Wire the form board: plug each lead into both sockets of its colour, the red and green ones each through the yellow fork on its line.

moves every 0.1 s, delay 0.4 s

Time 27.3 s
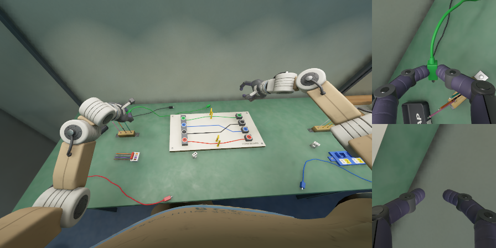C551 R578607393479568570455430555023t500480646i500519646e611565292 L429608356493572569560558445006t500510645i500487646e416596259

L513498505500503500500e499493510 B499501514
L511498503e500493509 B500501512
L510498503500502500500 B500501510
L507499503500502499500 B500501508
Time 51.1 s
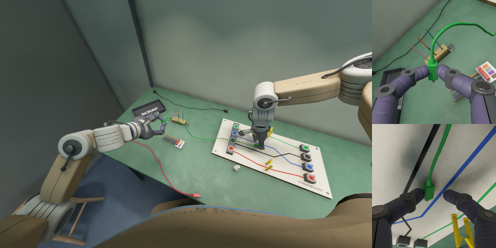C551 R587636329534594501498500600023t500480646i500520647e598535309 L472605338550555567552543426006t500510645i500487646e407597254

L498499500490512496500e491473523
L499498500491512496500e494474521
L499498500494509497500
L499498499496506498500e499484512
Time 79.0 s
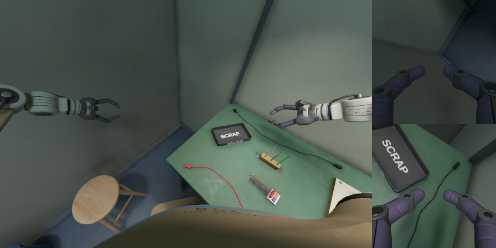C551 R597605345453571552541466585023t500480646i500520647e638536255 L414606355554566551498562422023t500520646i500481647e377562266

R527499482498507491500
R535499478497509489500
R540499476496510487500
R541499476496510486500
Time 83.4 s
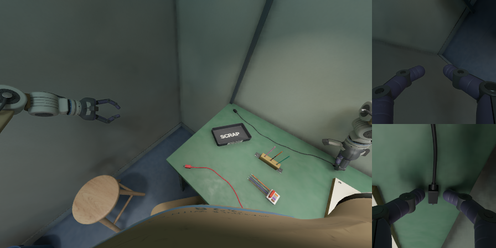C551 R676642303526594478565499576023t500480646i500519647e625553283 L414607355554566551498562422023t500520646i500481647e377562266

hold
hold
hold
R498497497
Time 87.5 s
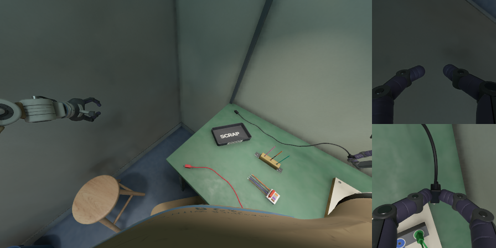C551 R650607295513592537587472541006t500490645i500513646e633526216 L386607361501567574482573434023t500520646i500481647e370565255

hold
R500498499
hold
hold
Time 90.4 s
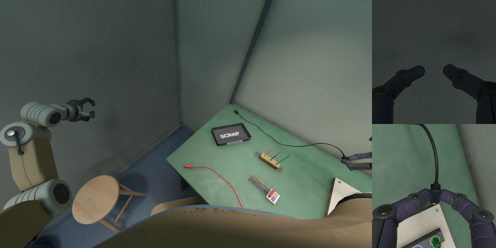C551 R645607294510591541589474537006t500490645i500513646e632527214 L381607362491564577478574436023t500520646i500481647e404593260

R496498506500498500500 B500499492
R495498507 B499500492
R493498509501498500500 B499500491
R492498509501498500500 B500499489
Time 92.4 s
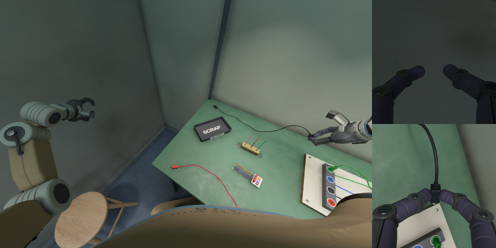C551 R628607320502591542581474553006t500490645i500513646e639531240 L381607362491564577478574436023t500520646i500481647e405593260

R481498518500496500500 B500498478
R482499517500495500500 B500498477
R480498518501495500500 B499498476
R481498517501496500500 B499499477
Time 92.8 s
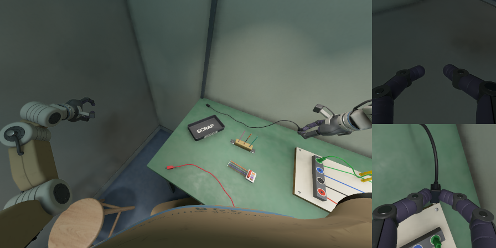C551 R621607329499591542577474558006t500490645i500513646e639533250 L381607362491564577478574436023t500520646i500481647e405593261

R480498517500495500500 B499499477
R478498518500495500500 B499498476
R478498518500495500500 B499498476
R478498517501495500500 B499498475
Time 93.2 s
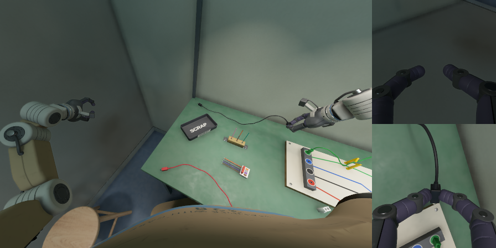C551 R613607337496591542573474563006t500490645i500513646e637536259 L381607361491564577478574436023t500520646i500481647e405593260

R477498516501495500500 B499498475
R476498516500495500500 B499498475
R476498516500496500500 B499498475
R476498516500496500500 B500498475
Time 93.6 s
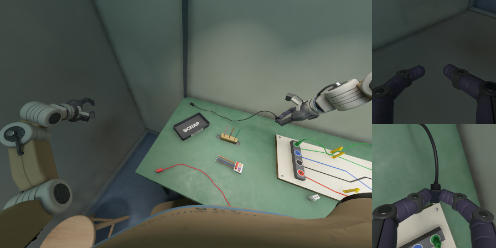C551 R604607345493591541568474569006t500490645i500513646e634538269 L381607361491564577478574436023t500520646i500481647e405593260

R476498515501495500500 B500498476
R475498515501495500500 B499498475
R476498513500495500500e484500522 B499498476
R475498513500495500500e482499523 B499499476
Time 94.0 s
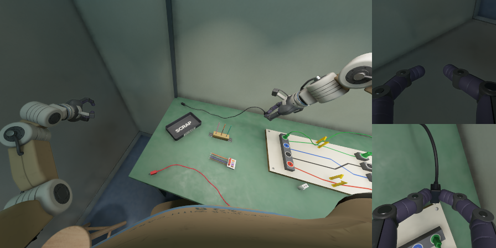C551 R593607353490591541563474573006t500490645i500513646e629540280 L381607361491564577478574436023t500520646i500481647e405593260

R475498513501495500500 B499499476
R474498512501495500500 B499498475
R475498512500495500500 B499498476
R476499511500496500500 B499498476
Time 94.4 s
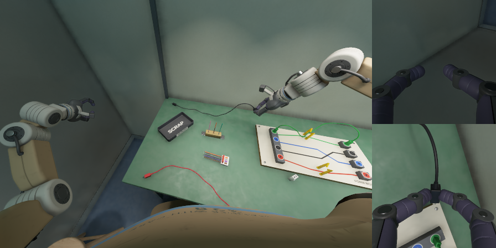C551 R583607360487591540557474578006t500490645i500513646e622540289 L381607361491564577478574436023t500520646i500481647e405593260

R476499510500496500500 B499498477
R475498510501495500500 B499498477
R476498509501496500500 B500499478
R477498508500496500500 B500499478
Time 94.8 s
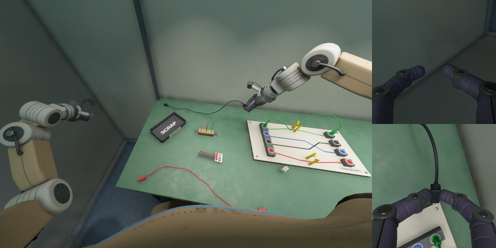C551 R573607365484591539552474582006t500490645i500513646e616541296 L381607361491564577478574436023t500520646i500481647e405593259

R476498508500496500500 B499498478
R477498508501496500500 B499498479
R479498507501496500500 B499498480
R479498506500496500500 B499499480
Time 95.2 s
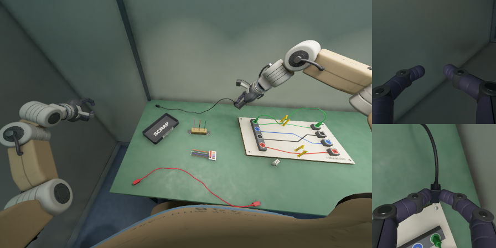C551 R561607371481591538546474585006t500490645i500513646e607541303 L381607361491564577478574436023t500520646i500481647e405593260

R478498505500496500500 B500499481
R479499505500496500500 B500498482
R480499505500497500500 B499498482
R482498504501497500500 B499499482
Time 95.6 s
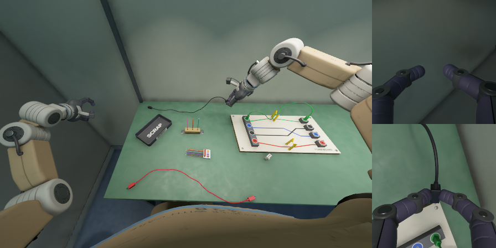C551 R553607374479591537541474587006t500490645i500513646e601541307 L381607361491564577478574436023t500520646i500481647e405593259

R482498503501497500500 B499499483
R482498503500497500500 B500499484
R483498503500497500500 B500499486
R484499503500497500500 B499499487
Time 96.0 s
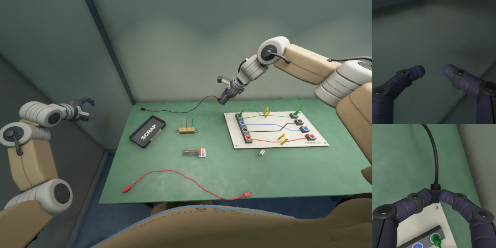C551 R542607377477591535535474590006t500490645i500513646e592541311 L381607361491564577478574436023t500520646i500481647e405593260

R486499502501497500500 B499499487
R487498500501498500500 B500499487
R488498501500498500500 B500499488
R489499501500498500500 B500499490
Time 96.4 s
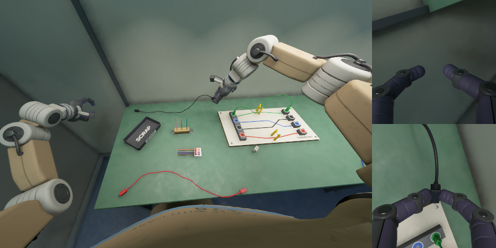C551 R535607380476591534531474592006t500490645i500513646e584540313 L381607361491564577478574436023t500520646i500481647e405593259

R490499500500498500500 B500499491
R490498500 B499499491
R492498500500499500500 B499500492
R493498499500498500500 B500500493
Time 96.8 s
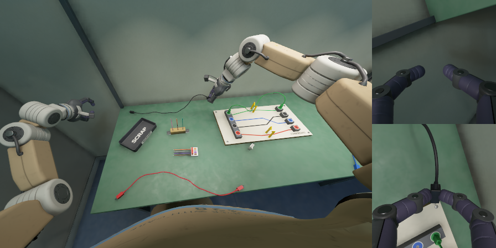C551 R529607381474591533528474592006t500490645i500513646e579540315 L381607361491564577478574436023t500520646i500481647e405593259

R493498499 B500500494
R495499500 B500499495
R497499499501499500500 B500499496
R498498498 B500500497
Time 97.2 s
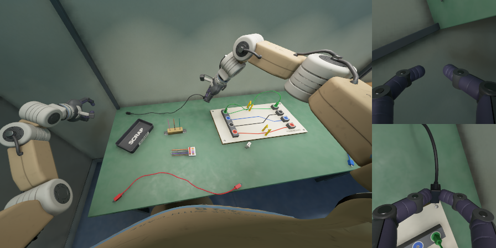C551 R525607382474591533526474593006t500490645i500513646e575539316 L381607361491564577478574436023t500520646i500481647e405593259

R498498498
hold
hold
hold
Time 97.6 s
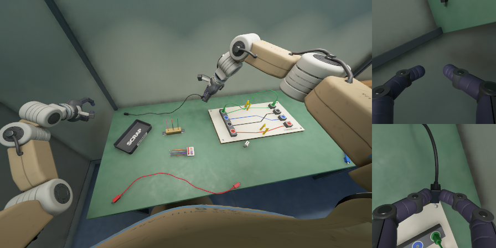C551 R522607382473591532524474593006t500490645i500513646e572539316 L381607361491564577478574436023t500520646i500481647e405593259

R500499495501502503500
R500500490502504506500i500463476
R500500486504505508500
R499500483505507511500
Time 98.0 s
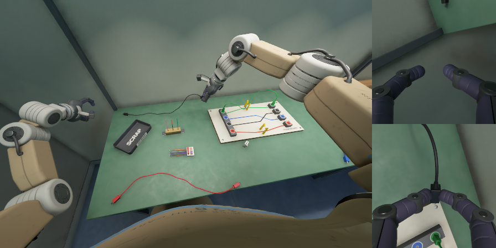C551 R522607382473591533524473593006t500490645i500513646e572539316 L381607361491564577478574436023t500520646i500481647e405593259

R499500481505508513500
R498500481505508514500
R498500481505507513500
R498500483505507512500
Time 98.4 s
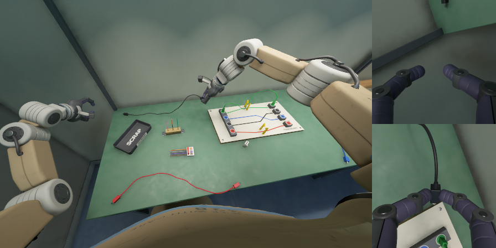C551 R521607378467586538532472590006t500490645i500513646e585546313 L381607361491564577478574436023t500520646i500481647e405593259

R498500486504506510500
R499499490503504507500
hold
R500498498
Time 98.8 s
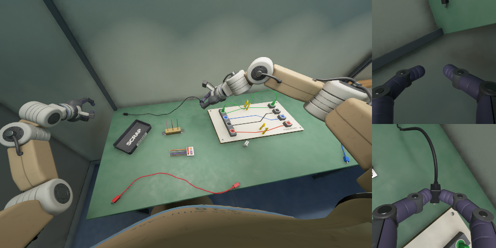C551 R520607371457575549548473583006t500490645i500513646e598555306 L381607361491564577478574436023t500520646i500481647e405593259

hold
hold
R500499499
hold
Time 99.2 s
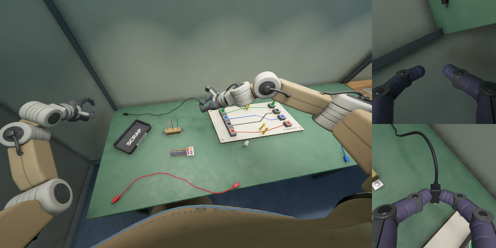C551 R519607368454570554555474580006t500490645i500513646e601558304 L381607361491564577478574436023t500520646i500481647e405593259

R499499499
R498499499 B500500498
R496498499500499500500 B500500496
R495498499 B500500495
R493498499500498500500 B500499493
R490499500500498500500 B500499491
R489499500500498500500 B500499489
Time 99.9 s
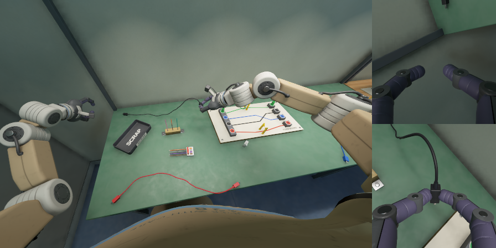C551 R518608368453570554554475580006t500490645i500513646e600558304 L381607361491564577478574436023t500520646i500481647e405593259

R487498500500498500500 B500499488
R486498500500497500500 B501499487
R484498500501497500500 B501499485
R482498500501497501500e486498506 B500499483
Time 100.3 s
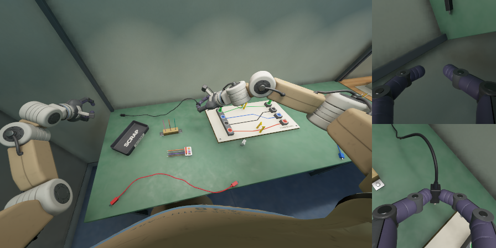C551 R514608368452570553552475581006t500490645i500513646e597558306 L381607361491564577478574436023t500520646i500481647e405593259

R482498499500496501500 B500499482
R481498498500496500500 B500498481
R479499499500496500500 B500498480
R478499499500496500500 B500498478
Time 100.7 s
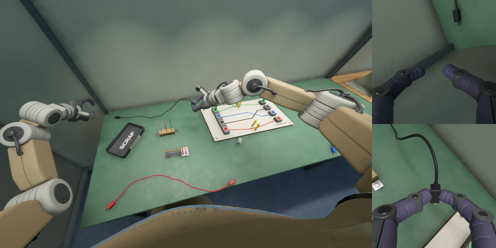C551 R506608369449570551548475584006t500490645i500513646e592558308 L381607361491564577478574436023t500520646i500481647e405593259

R478498498500496500500 B501499478
R477498497500495500500 B501499478
R476499497500495500500 B500498477
R476499496500495500500 B500498476
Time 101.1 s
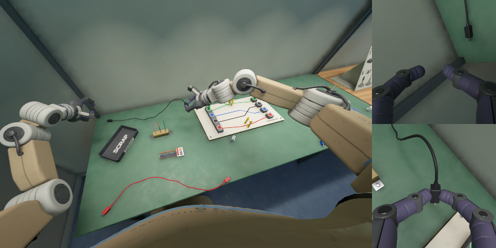C551 R497608369446570547543475587006t500490645i500513646e584558310 L381607361491564577478574436023t500520646i500481647e405593259

R476498496501495500500 B501498476
R476498497501496500500 B501498476
R476498496500496501500e478495503 B500498476
R476498494500495501500 B500498476
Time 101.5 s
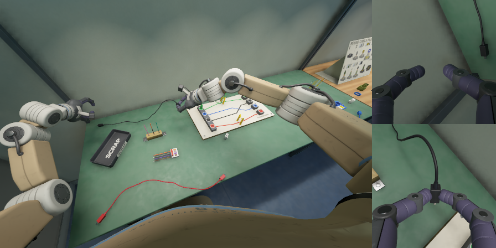C551 R486608368443570542536475590006t500490645i500513646e576558312 L381607361491564577478574436023t500520646i500481647e405593259

R478498494500495500500 B500498477
R478498494500496500500 B500499477
R478499494500496500500 B500499478
R479499494500496500500 B501498479
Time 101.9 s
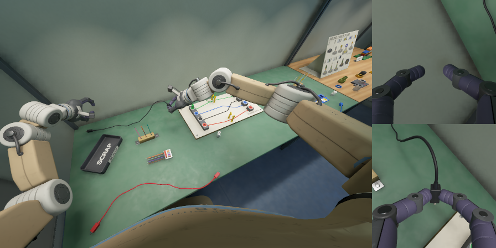C551 R475608366440570538530475592006t500490645i500513646e567556313 L381607361491564577478574436023t500520646i500481647e405593259

R481498494501496500500 B501498479
R482498494501496500500t500521489 B500499480
R483498493500496500500 B500499482
R483498492500497501500 B500498483
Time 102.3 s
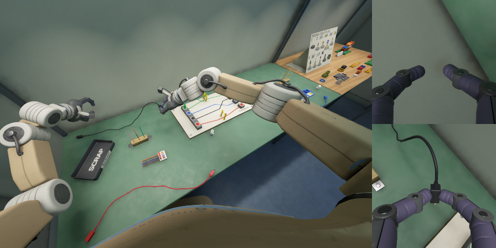C551 R465608364438570534523475594006t500490645i500513646e557555313 L381607361491564577478574436023t500520646i500481647e405593259

R486498494500497501500 B500498484
R488498495500497500500 B501499485
R489498494500498500500 B501499486
R490499495500498500500 B500499489
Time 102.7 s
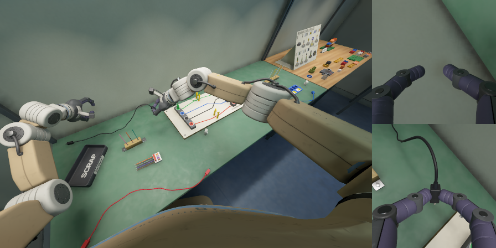C551 R456608362435570531518475595006t500490646i500512646e550554312 L381607361491564577478574436023t500520646i500481647e406593259

R492498495500498500500 B500500491
R494498495 B500500492
R496499496500499500500 B500499493
R497498497 B500499495
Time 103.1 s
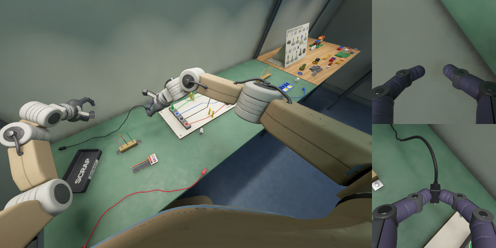C551 R451608360434570528514475596006t500490646i500512646e543553310 L381607361491564577478574436023t500520646i500481647e405593259

hold
R501498498
hold
hold
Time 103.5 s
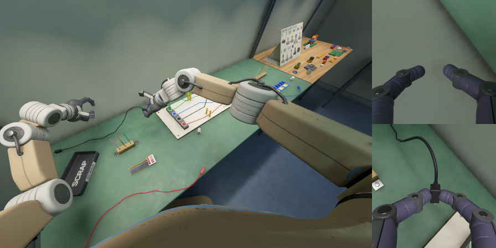C551 R448608359434570527512475596006t500490646i500512646e540552309 L381607361491564577478574436023t500520646i500481647e405593259

hold
L494500493497498500500
L486503486494495499500
L479505479492492499500
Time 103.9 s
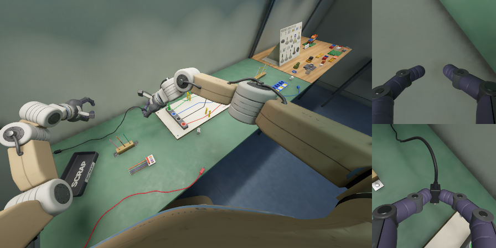C551 R448608359434570527512475596006t500490646i500512646e540552309 L381607361491564577478574436023t500520646i500481647e405593259

L473507474489490499500
L468508470487488498500
L467508470487488498500
L467508469486488498500
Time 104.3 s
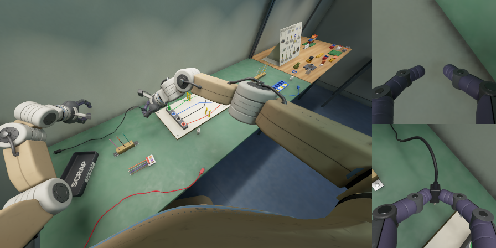C551 R448608359434570527512475596006t500490646i500512646e540552309 L375609356487569571484569430023t500520646i500481647e405593259

L467509469486488498500
L467509469486488499500
L467509469486488499500
L467509469486488499500
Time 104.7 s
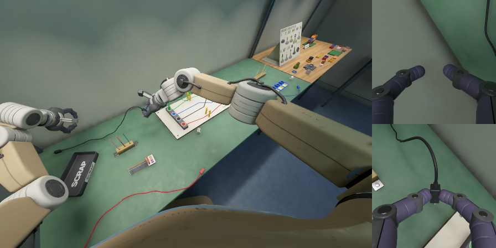C551 R448608359434570527512475596006t500490646i500512646e540552309 L360614342479582552500554416023t500520646i500481647e402590261

L469510472486489499500
L474513476485490500500
L480516482484492501500
L489518490484496502500
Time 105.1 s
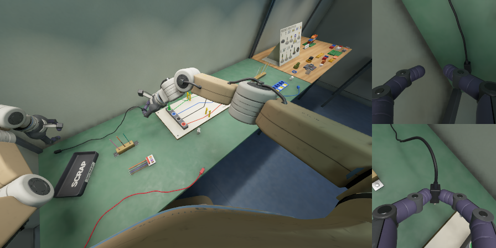C551 R448608359434570527512475596006t500490646i500512646e540552309 L345620329473592530517535408023t500520646i500481647e393586260

L497518496485499503500
L501514499488500503500
L501508499492500503500
L502503499496501502500
